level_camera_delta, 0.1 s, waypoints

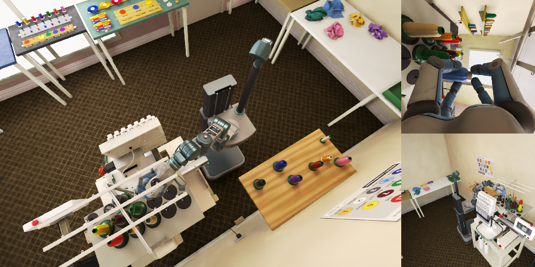R -231 841 77, -73 20 -65, -56 -71 42, 36, tips 0 -32 157, 20 0 153, 0 23 154, -34 0 158. Base. Camera 1338, 1 93 38, 100 -1 0

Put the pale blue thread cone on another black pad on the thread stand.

R439510523500518500485t500509497i498499499m498499499r518499493 B500500500
